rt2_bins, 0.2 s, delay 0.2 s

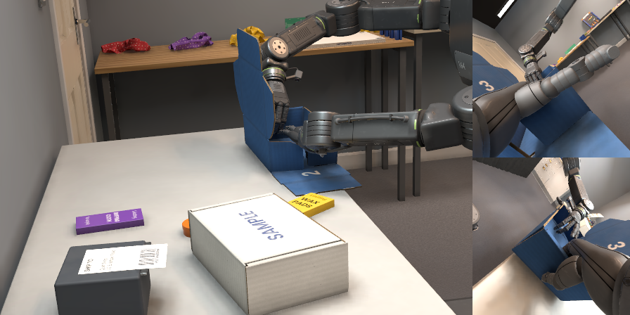R 575 -108 835, 22 7 -97, -11 99 5, 3, tips 13 31 104, 17 46 105, 3 47 105, -11 48 102, -23 48 92. L 537 75 811, 2 -49 -87, -8 87 -49, 37, tips 103 -1 27, 17 -52 105, 1 -51 105, -15 -122 82, -34 -103 72. Base. Camera 829 1513 1270, -9 -95 -29, -99 11 -7

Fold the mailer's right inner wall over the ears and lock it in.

0 128 128 128 128 128 128 255 128 128 128 128 128 128 128 128 128 128 128 128 128 128 128 128 128 128 128 128 128 137 128 128 128 128 128 128 128 128 128 128 128 128 128 128 128 128 128 128
